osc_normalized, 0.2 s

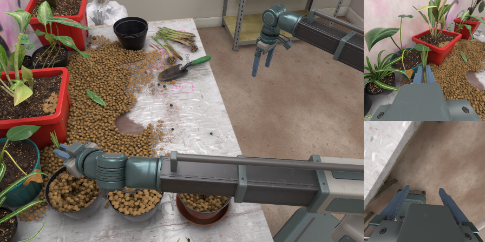R 685 -168 116, 0 0 -100, 0 -100 0, 80. L 755 653 251, 89 15 -43, 18 -98 3, 8. Camera 197 748 892, 48 -46 -74, -69 -73 0

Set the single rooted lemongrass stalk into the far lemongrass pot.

[0.000, 0.000, 0.000, 0.000, 0.000, 0.000, -1.00, -0.085, 0.061, 0.031, 0.060, -0.024, 0.036, 0.85]
